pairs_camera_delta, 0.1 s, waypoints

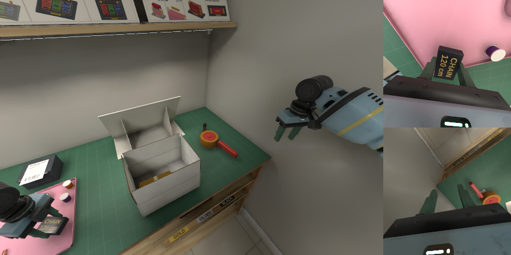R 371 39 564, 0 76 65, -99 9 -10, 50. L -491 343 493, 9 78 62, 2 -63 78, 49. Base. Camera 626, 0 -78 -62

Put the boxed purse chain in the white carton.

R: position x=+0 y=+0 z=+0 rotation rx=+0.1 ry=+0.2 rz=+0.1 grip=+1 | L: position x=+36 y=-60 z=-23 rotation rx=-0.1 ry=+0.3 rz=+0.2 grip=-10 | base forward=+0 left=+0 turn_left=+0.0
